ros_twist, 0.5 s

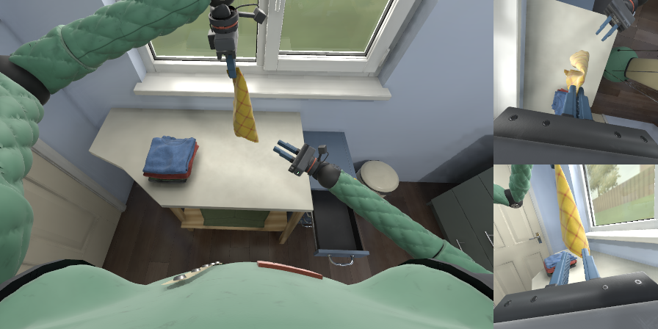R 604 -120 1013, 52 84 14, 85 -53 0, 24. L 685 38 1260, 0 -9 -100, -100 4 0, 2. Base. Head 0 57. Camera 132 -2 1637, 53 0 -85, 0 -100 0

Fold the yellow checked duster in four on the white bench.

right_twist: {linear: {x: -0.010, y: 0.008, z: 0.004}, angular: {x: 0.00, y: 0.00, z: -0.11}}
right_gripper: {position: 0.024}
left_twist: {linear: {x: 0.010, y: -0.011, z: 0.001}, angular: {x: 0.00, y: 0.00, z: 0.50}}
left_gripper: {position: 0.000}
cmd_vel: {linear: {x: 0.000, y: 0.000}, angular: {z: 0.000}}
head: {pan: 0.00, tilt: 0.00}
